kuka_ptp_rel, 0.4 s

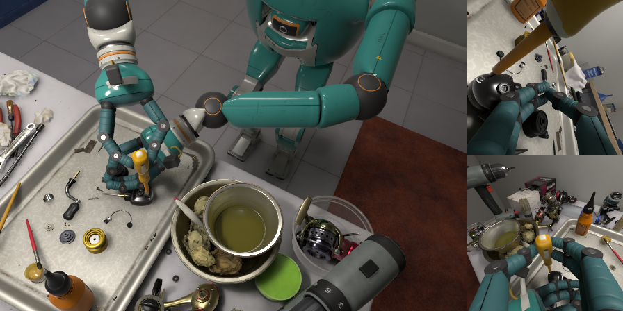R joints 136 56 -89 69 -69 32 -92, 787 -22 902, 59 61 -53, 68 -73 -8, 16, tips 0 -18 145, 12 15 145, -12 16 146. L joints 116 35 -76 71 -155 35 36, 796 -95 782, 81 -46 -35, 1 -60 80, 0, tips 0 8 145, 12 -1 145, -12 -2 146. Torso joints 229. Camera 1026 223 1375, -55 -20 -81, -46 88 9

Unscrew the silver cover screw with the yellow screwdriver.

R: PTP_REL {A1 13.75, A2 -2.99, A3 -21.65, A4 9.03, A5 -30.16, A6 -6.00, A7 52.43}
R: GRIP(1.1)
L: PTP_REL {A1 -0.15, A2 -0.19, A3 -0.06, A4 -0.29, A5 -0.08, A6 -0.17, A7 0.02}
SET_torso({t1 1.3})
